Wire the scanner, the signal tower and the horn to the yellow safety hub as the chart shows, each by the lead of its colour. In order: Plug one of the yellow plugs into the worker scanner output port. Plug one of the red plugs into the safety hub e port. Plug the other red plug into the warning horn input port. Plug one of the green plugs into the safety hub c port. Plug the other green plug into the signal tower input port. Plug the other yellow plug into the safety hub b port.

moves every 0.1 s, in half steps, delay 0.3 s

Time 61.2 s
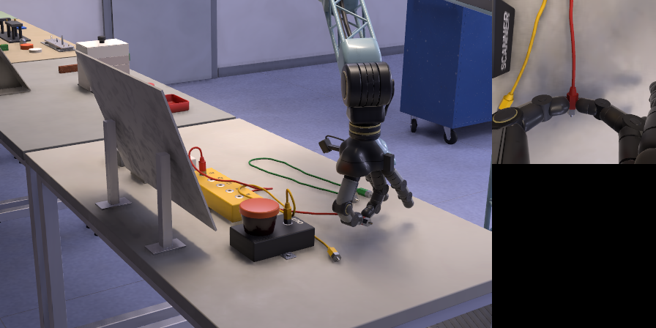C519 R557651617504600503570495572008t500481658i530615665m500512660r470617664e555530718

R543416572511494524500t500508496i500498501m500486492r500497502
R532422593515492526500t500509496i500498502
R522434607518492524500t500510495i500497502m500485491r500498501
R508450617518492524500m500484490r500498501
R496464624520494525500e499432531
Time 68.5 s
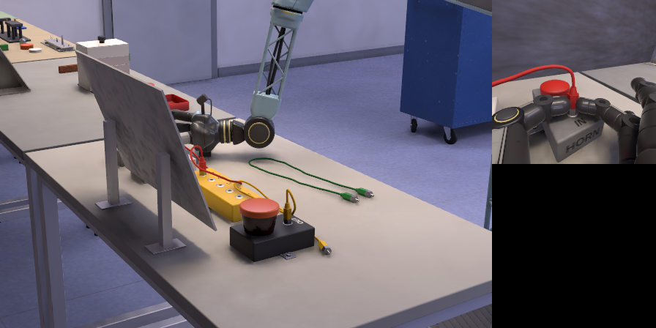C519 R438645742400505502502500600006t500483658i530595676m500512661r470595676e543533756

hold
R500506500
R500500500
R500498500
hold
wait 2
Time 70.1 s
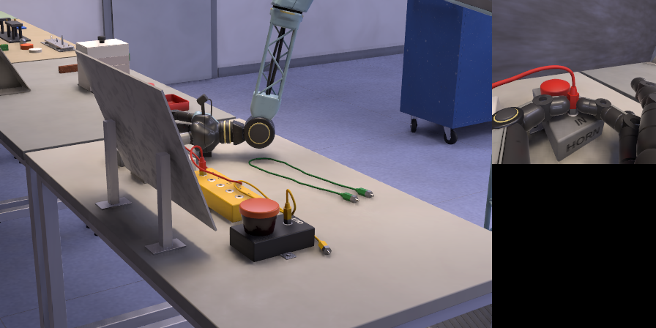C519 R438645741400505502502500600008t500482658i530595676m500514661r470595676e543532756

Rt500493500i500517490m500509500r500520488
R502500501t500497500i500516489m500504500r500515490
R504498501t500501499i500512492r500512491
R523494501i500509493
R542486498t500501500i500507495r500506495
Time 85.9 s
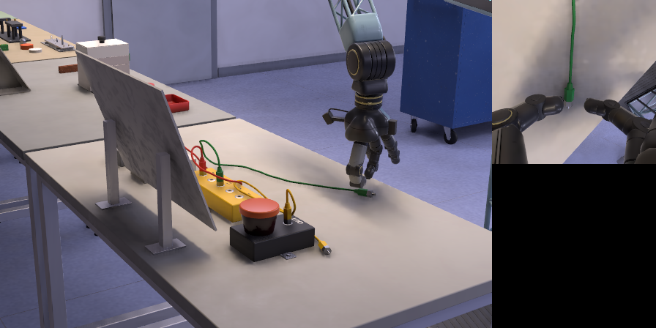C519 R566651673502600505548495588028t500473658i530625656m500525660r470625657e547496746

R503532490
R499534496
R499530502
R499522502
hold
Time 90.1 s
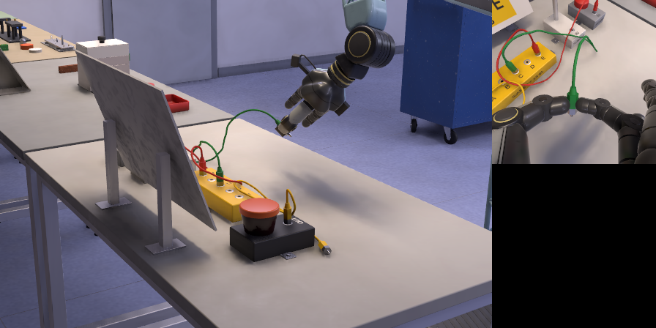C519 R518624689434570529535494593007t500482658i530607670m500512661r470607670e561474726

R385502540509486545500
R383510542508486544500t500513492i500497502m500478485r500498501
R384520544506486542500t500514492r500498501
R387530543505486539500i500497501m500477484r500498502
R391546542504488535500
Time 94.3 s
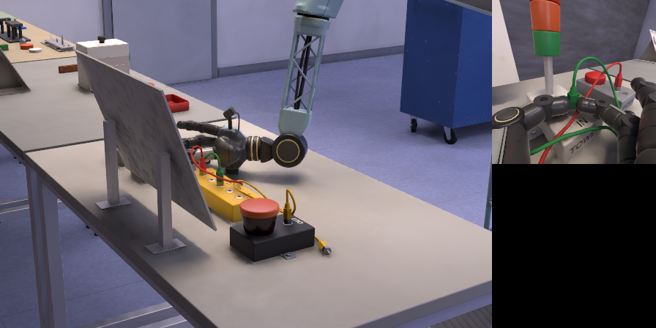C519 R457645712401505515515500599006t500483658i530595676m500512661r470595677e552531724

hold
R500512500
R500506500
R500498500
hold
R500498500
hold
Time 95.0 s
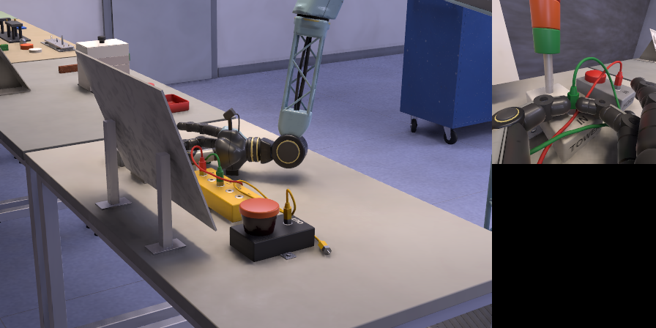C519 R457646712401505515515500599006t500483658i530595676m500512661r470595677e552531724

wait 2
R500500500t500517489i500503499m500473480r500502498
Rt500506495i500513493m500488490r500514492
Rt500495498i500524486m500505497r500520489
Rt500490500i500521487m500512499r500522486
Rt500489501i500516489m500514500r500517488
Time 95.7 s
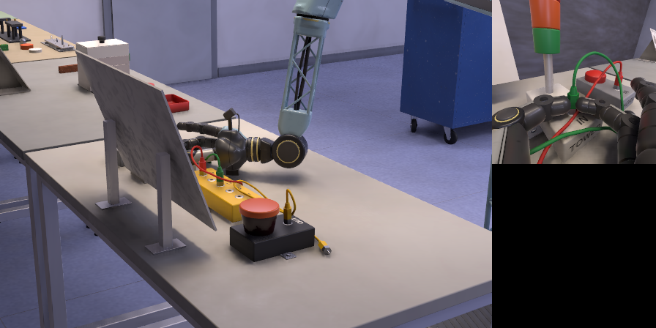C519 R457646712401505515515500599006t500483658i530595676m500512661r470595676e552531724

Ri500510492r500510491
Rt500496500m500505500r500509492
R504498501t500499500m500501500r500505496
R517484499m500499500
R533468493t500501500r500503497
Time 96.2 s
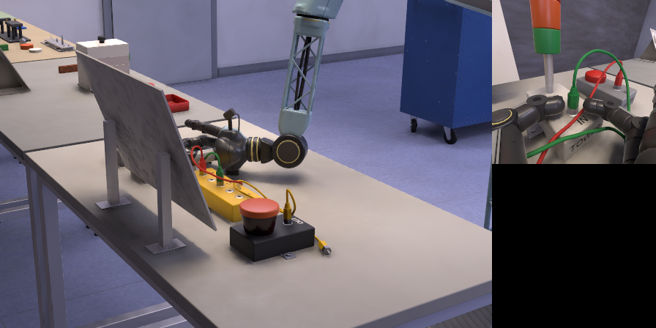C519 R457645712401505515515500599027t500474658i530621660m500524660r470620662e552531724

R547462489499504496500
R557466486501508490500e506436481
R568450477501514482500e513408477
R578430465501518477500e515386484
R583422452500520473500e520376489
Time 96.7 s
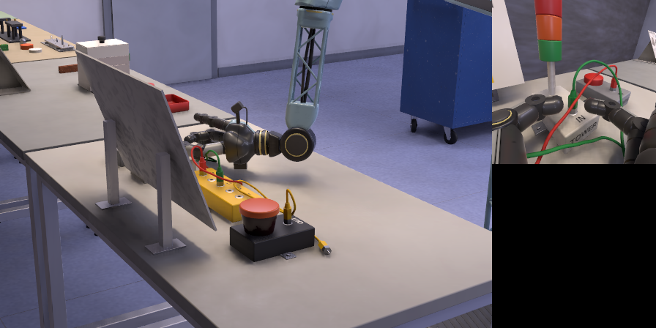C519 R463640711401507516516500599029t500473658i530624657m500525660r470624657e553524723

R584428444499522468500
R581438433498524466500
R581444424496524463500
R579450417495524463500
R579456413491524462500
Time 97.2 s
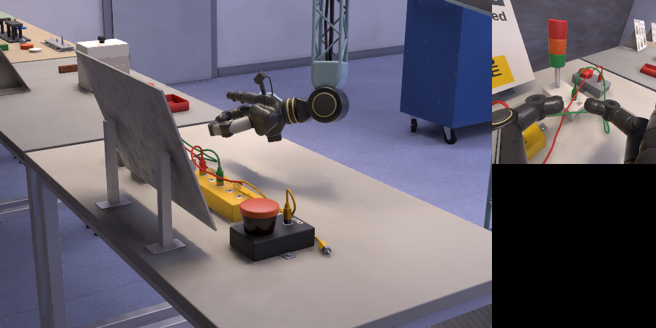C519 R483625701408527529529495596028t500473658i530625657m500525660r470625657e557497719

R576466408489524461500
R573472405487522461500
R569480402484522462500
R568486401482522463500
R564494398480520463500
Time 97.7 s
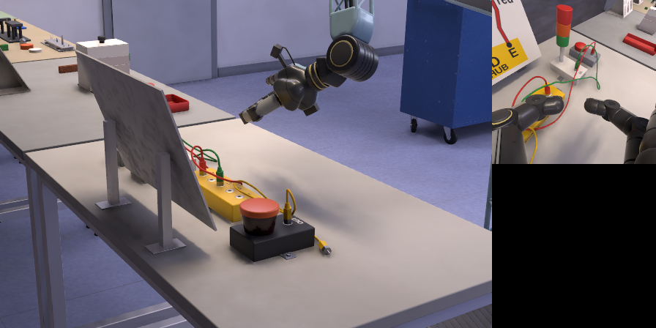C519 R504613680428555543544489589028t500473658i530625657m500525660r470625657e563480717

R560498397479520464500
R559506397477520466500
R557514394474518469500
R553524395471518470500
R548532396471518472500
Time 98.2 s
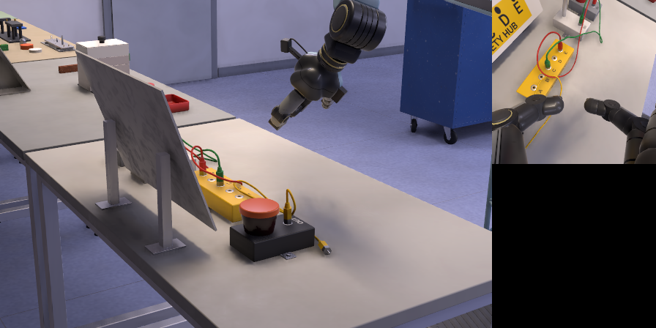C519 R522610655458580543556486582028t500473658i530625657m500525660r470625657e564482714

R542544396468516474500
R535554398467514477500
R524568407468514480500
R515580415472514483500
R504596426474512488500
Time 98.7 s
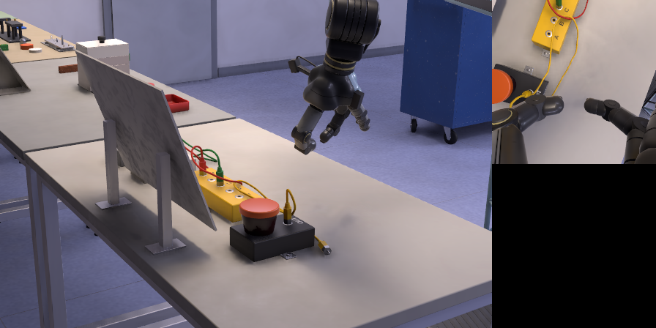C519 R535617627486595527565489575028t500473658i530625657m500525660r470625657e563496709

R493602439478508491500
R486590462483506495500
R485568481
R490536493
R495514496496500501500
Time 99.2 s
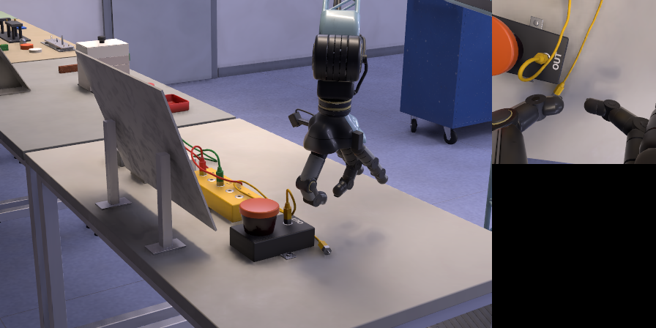C519 R539638606501600507572495569028t500473658i530625657m500525660r470625657e564519703

hold
hold
R500512500
R501526498500498500500
R501532496500496500500
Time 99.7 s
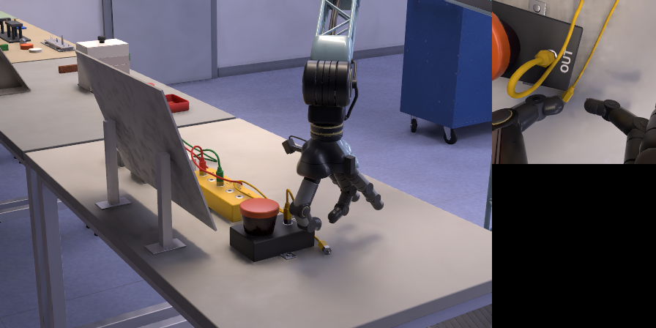C519 R537647603502600502573497568028t500473658i530625657m500525660r470625657e565528702

R499528496
R499528498
R500534500
R502532501
R500522500
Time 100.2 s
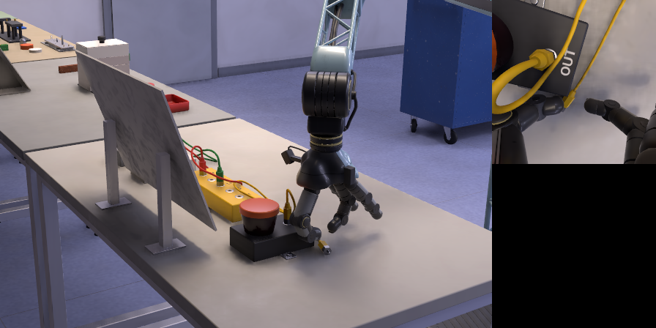C519 R537653603502600502572497569028t500473658i530625657m500525660r470625657e567532700

hold
R501506502
Rt500499501
hold
R501504502t500499502
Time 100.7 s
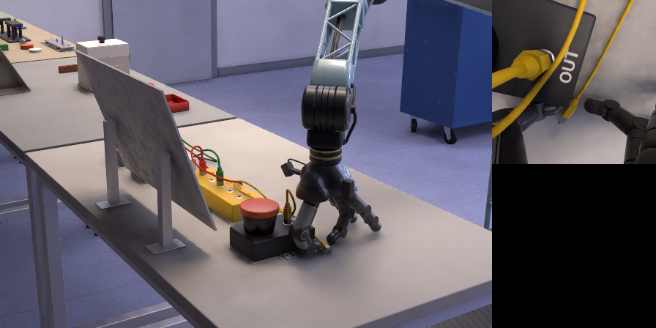C519 R536659603502600502572498569027t500474657i530625657m500525660r470625657e569537699

R502494501
R504486501500502500500m500500501
R521486500500516500500
R539492501500534500500
R550498501500542500500t500500499
R546500501501540498500
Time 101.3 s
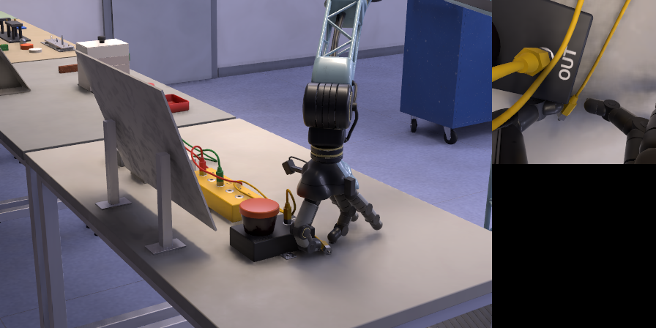C519 R537657602502600501573498568028t500473659i530625657m500525660r470625657e568536699

R529500502501526498500
hold
hold
hold
hold
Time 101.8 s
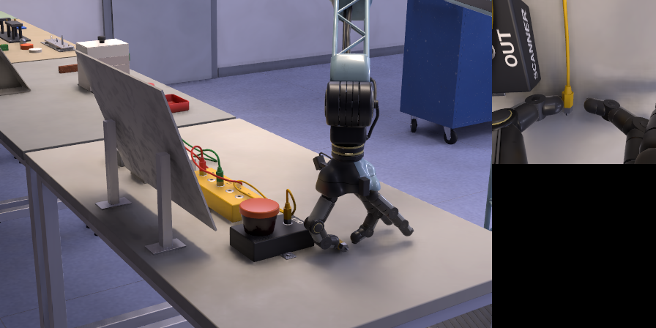C519 R547657603502600501590498543028t500473658i530625657m500525661r470625657e567530700

R498504499501498498500
R492510500
R490506499501500496500
R490498499
R494502500
R498512499
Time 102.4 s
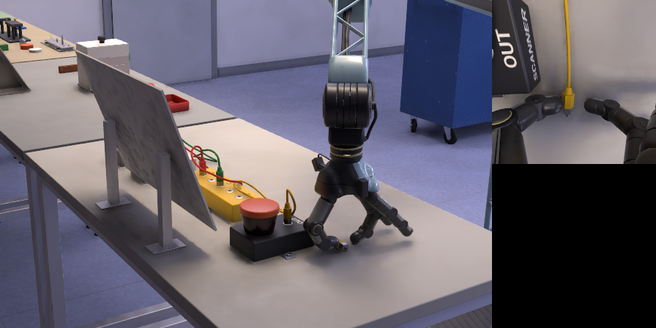C519 R546658603503600502590496544028t500473658i530625657m500525661r470625657e567532700

R500512500
R502508501
Rt500499502
R502506501502498499500
hold
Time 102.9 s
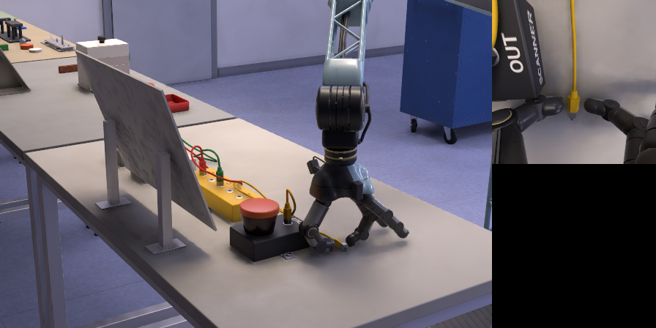C519 R545659602504600502590495544027t500474657i530625657m500524660r470625657e568534699

hold
R502500501t500500502m500498500
R502496501t500504502m500495500
R502496501t500504501m500495500
R500496500t500505500m500495500
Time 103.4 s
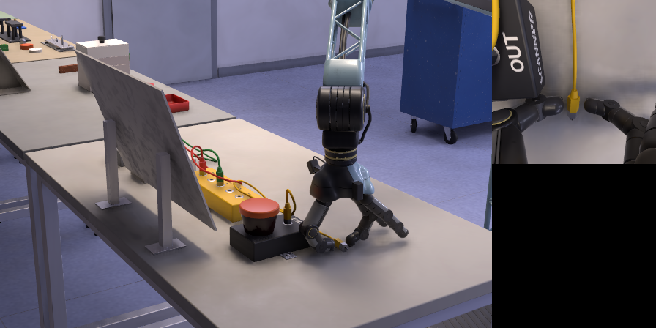C519 R545659602504600502589495544027t500474657i530625657m500524660r470625657e568534699

Rt500504500m500495500
Rm500495500
Rt500503500m500495500
Rt500504500m500495500
Rm500494500
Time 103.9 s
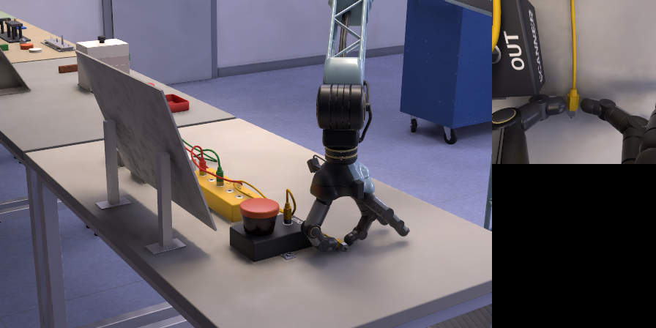C519 R545658602505600503589494545017t500478658i530625657m500518660r470625657e568534699

R500498500t500502498i500499501m500495497r500499501
R502492501i500498502r500496503
R500484500t500504497i500497503m500493496r500495505
R499470502r500495505
R499462502t500504499i500497502r500495504
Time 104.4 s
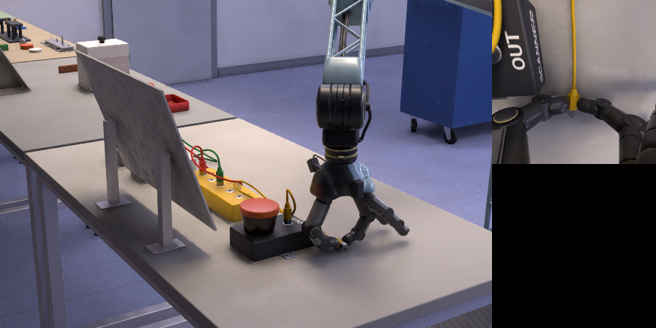C519 R545658602505600503589494545010t500480659i530625657m500514661r470625657e568534699

R500470500t500505498i500498502m500494497r500498502
Ri500498502m500493497
Rt500506497i500495504m500491496
Ri500497502m500490495r500502498
hold
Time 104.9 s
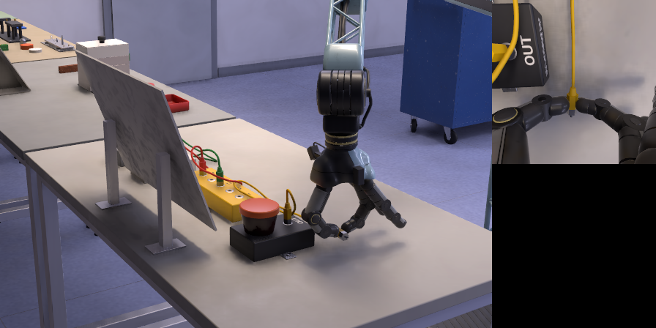C519 R545651602505600502589495545008t500481658i530620661m500512660r470616665e567528700

R501492504502500501500t500507497m500489494
R500470513509496505500t500508496i500504497m500488493r500501499
R497440522520488510500
R491412535530480518500t500509495i500504497m500486492
R482400547541474525500
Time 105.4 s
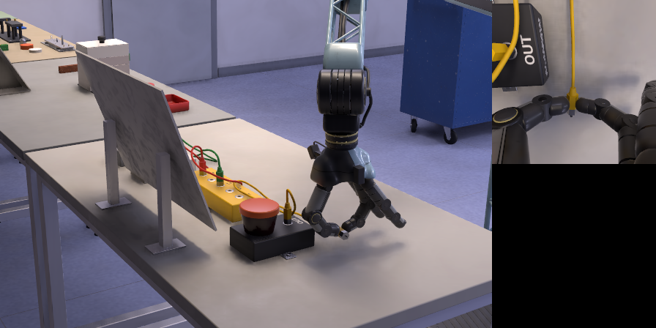C519 R545651602505600503589494545007t500482658i530612667m500512660r470615666e567528700

R469402553545472530500i500501499m500485491r500503498
R462414555546470533500
R453428557545470537500t500510494m500484490r500502498
R447440557544470541500
R441450557541468544500t500511494i500502498m500482489
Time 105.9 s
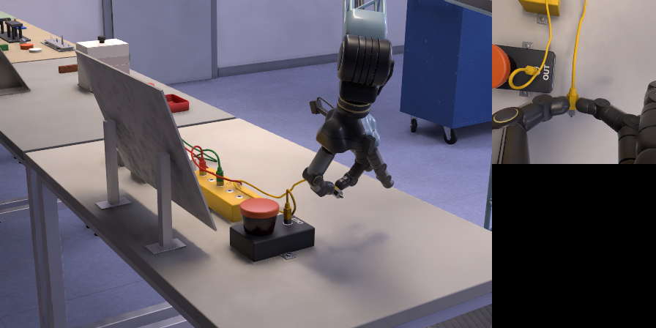C519 R541630613485595528581495559007t500482658i530614666m500512660r470613667e571512694

R436462558538468547500t500512494r500502499
R432474559534468548500t500512493i500502498m500481488
R428486560531468549500
R421502562529468550500t500513493i500504497m500479487r500501499
R416518562526468552500
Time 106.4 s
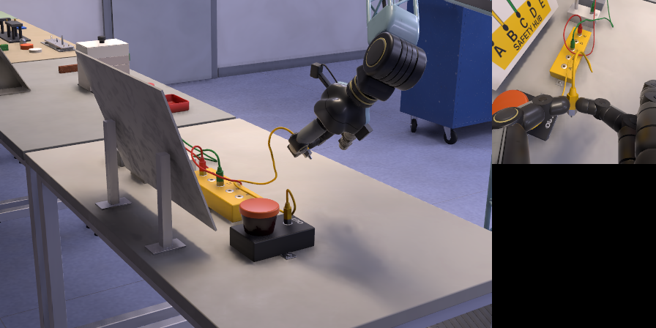C519 R526616628445568548563497578007t500482658i530610669m500512660r470610669e579500688

R414538564520468550500t500514492i500504497m500478486r500498501
R414558562516470544500m500477485r500496503
R421578555512476537500t500514491m500477484r500495503
R432588546508484528500t500515491i500503498m500476484r500495503
R452580534504490516500
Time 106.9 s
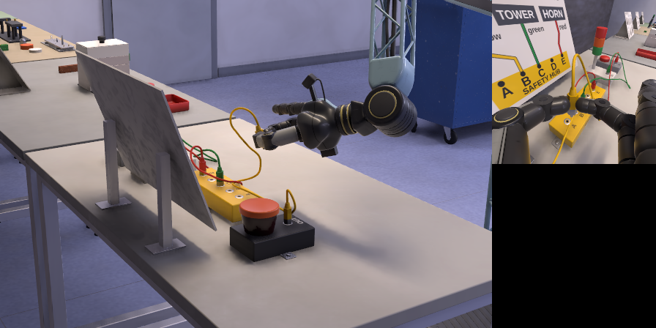C519 R505617644412526539540499592006t500482658i530608670m500512661r470613667e583505684

R470560522502494507500t500517490i500503498m500474483r500496502
R488532511m500473482r500495503
hold
Rt500518488i500500499m500472480r500495503
Rt500519488m500471479
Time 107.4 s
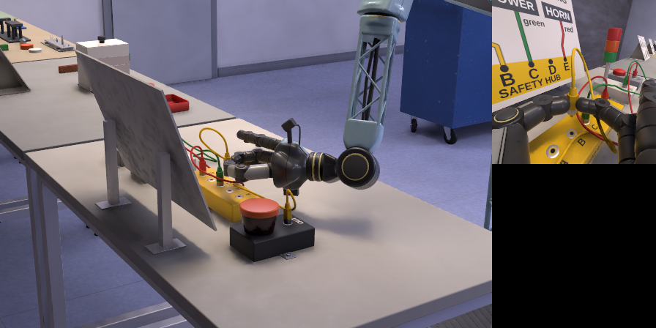C519 R489635654404505528528500596006t500482658i530609670m500512661r470606671e581530684

R500502500
R505516497
R509526497t500520487i500504497m500470478r500498501
R507526498
R502518499
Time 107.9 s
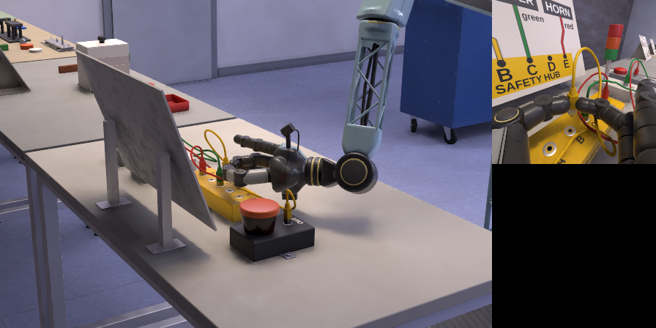C519 R489637654404505528528500596006t500483659i530604673m500512661r470600674e581531685

R500512500
R502512501
R499512502
R499512502
hold
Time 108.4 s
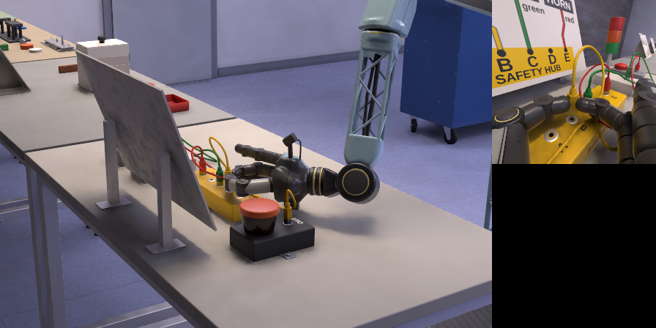C519 R490642653404505528528500596006t500483659i530602674m500512661r470599675e582537684

hold
hold
R499510502
R499516502
R500520500
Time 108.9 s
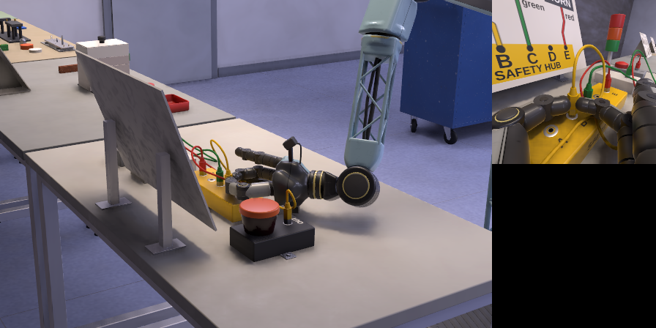C519 R490644653404505528528500596006t500483659i530602674m500512661r470599675e583539684

R500522500
R499518502
hold
hold
R499506502
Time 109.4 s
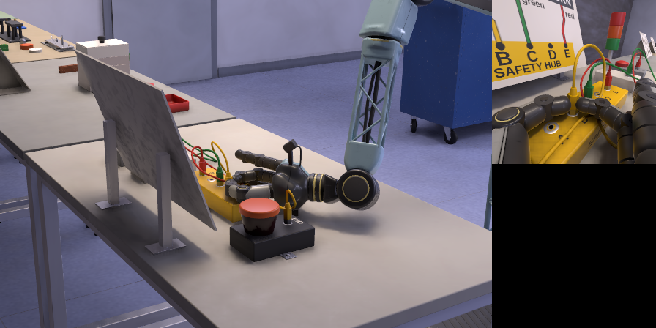C519 R490645653404505528528500596006t500483659i530602674m500512661r470599675e583541684

R499500502
R499498502
hold
hold
hold
R499500502i500506497m500470478r500499500
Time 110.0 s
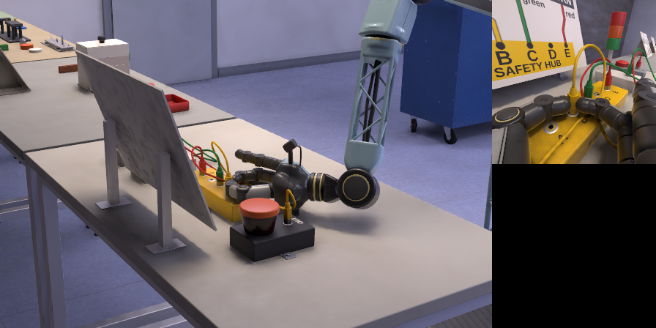C519 R490645653404505528528500596006t500483659i530602674m500512661r470599675e583540684

R499502502t500513492m500479485r500506496
Rt500500498i500511492m500497494r500515491
Rt500491499i500515489m500511498r500520488
Rt500489500m500513499r500519487
Rt500489501i500512490m500514501r500513489
Rt500494500i500507494m500511501r500508493
Rt500498500
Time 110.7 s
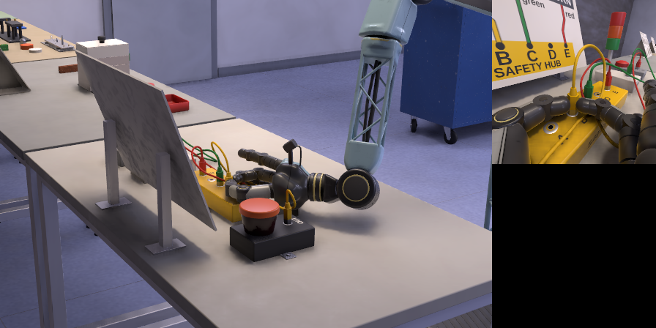C519 R490645654404505528528500596009t500482658i530612667m500514659r470611668e583540685

Rt500501500m500504500
R502496499t500501500m500498500
R518480495m500496500
R535464494
R545454503497500497500
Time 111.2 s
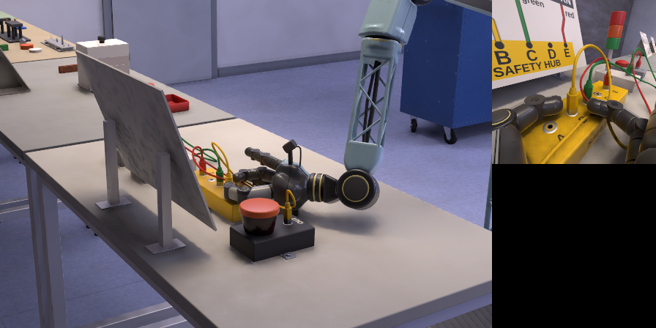C519 R490646654404505528528500596033t500472658i530625657m500529660r470625657e583540685

R551454518497500491500
R557446532496502484500
R563436540496502480500e440390559
R560432543492502472500e426382584
R548434548489502467500e443372583
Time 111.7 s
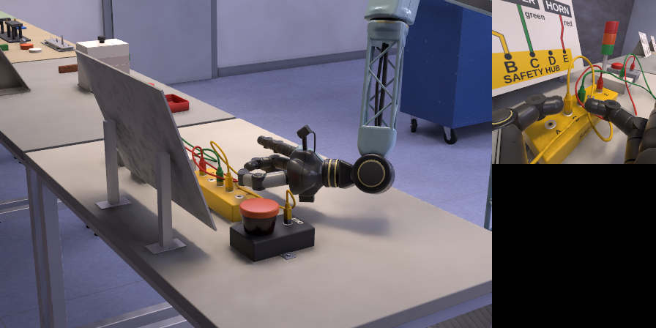C519 R499637654404509527527500596029t500473658i530625657m500525660r470625657e582527683

R546440549490502464500e463368579
R543450557489502455500
R533466562487502452500
R525492556489502461500e482418572
R522516536494502473500e490460541
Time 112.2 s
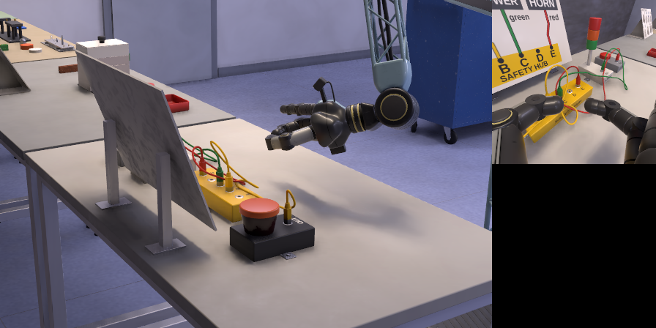C519 R514622665409534525527500596028t500473658i530625657m500525660r470625657e570495700

Re495486517
R502506507
hold
R502500501501500498500
hold
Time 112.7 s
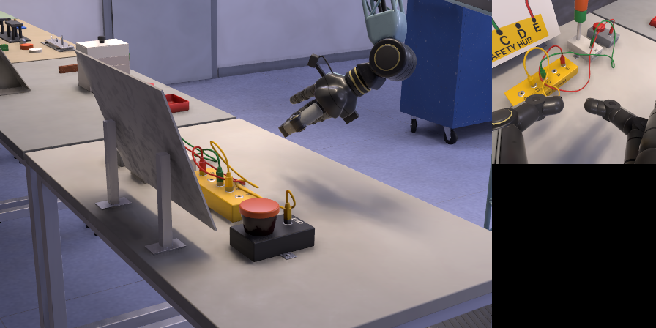C519 R521621675423559522527500596028t500473658i530625657m500525660r470625657e565478716

hold
hold
hold
hold
hold
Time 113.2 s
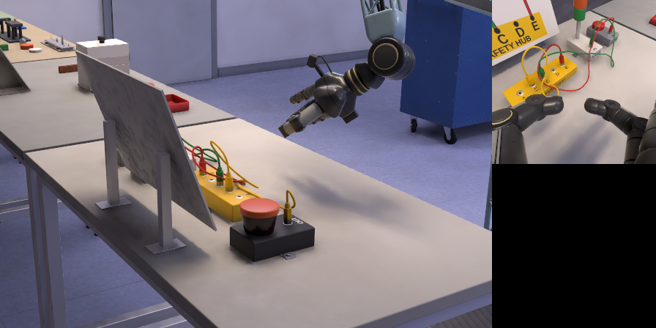C519 R521621676423560522528500596028t500473658i530625657m500525660r470625657e565477716

hold
hold
hold
hold
R500500500
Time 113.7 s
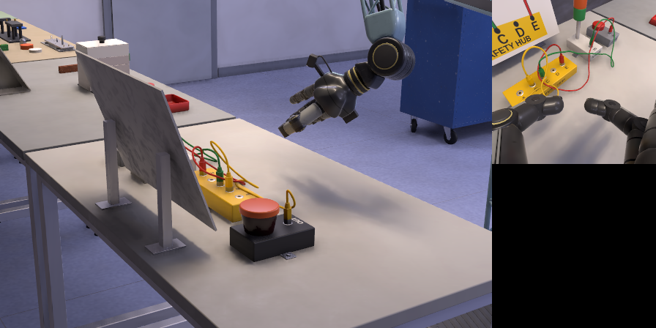C519 R521621676423560522528500596028t500473658i530625657m500525660r470625657e565477716

hold
hold
hold
hold
hold
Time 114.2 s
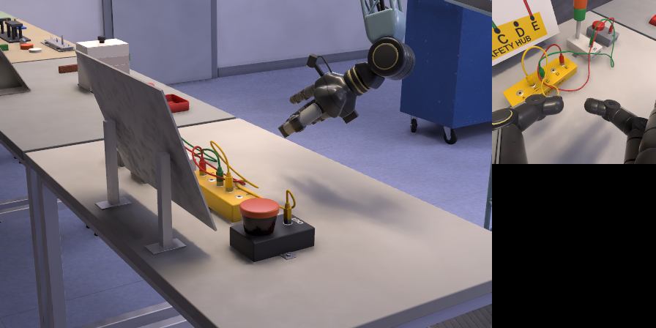C519 R521621676423560522528500596028t500473658i530625657m500525660r470625657e565477716

done
